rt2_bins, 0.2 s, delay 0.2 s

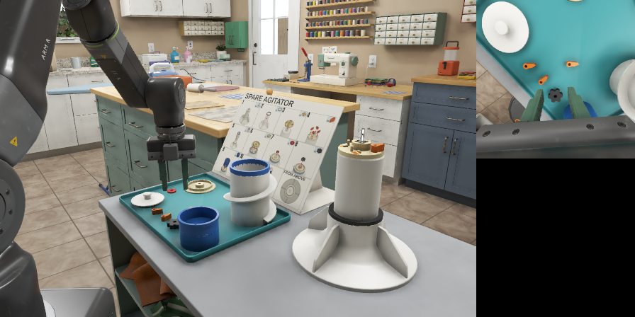R 540 -164 98, 0 0 -100, 9 -100 0, 39. Base. Camera -296 -319 437, 95 0 -31, -1 -100 -2

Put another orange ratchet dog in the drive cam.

0 133 140 115 127 127 125 164 128 128 128
